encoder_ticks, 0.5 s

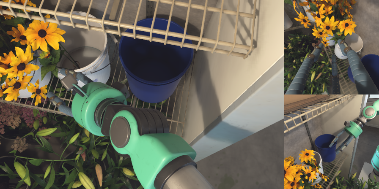R joints 42 -16 23 108 47 17 78, 599 -432 438, 72 -36 -59, 7 -81 59, 60. Torso joints 163. Camera 363 -232 1065, 6 -33 -94, -98 -20 1
2531,1864,2308,3280,2584,2246,2939,60,163

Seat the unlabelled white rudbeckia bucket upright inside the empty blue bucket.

2478,1969,2258,3357,2660,1905,2975,61,163
